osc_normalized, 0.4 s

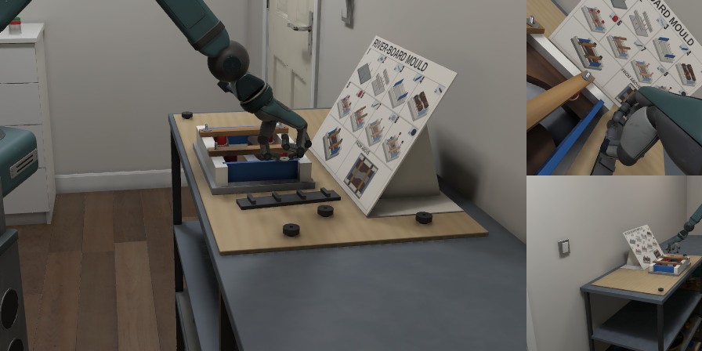R 277 -539 943, 0 -1 -100, 35 -94 1, 7, tips 18 31 106, 18 61 107, 7 45 65. Base. Camera -1094 -648 1405, 94 10 -34, 12 -99 2

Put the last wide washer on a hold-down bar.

[0.116, 0.502, 0.182, 0.006, -0.003, 0.139, 0.91, 0.000, 0.000, 0.000, 0.000, 0.000, 0.000, 0.000, 0.000, 0.000, 0.000, 0.000, 0.000]
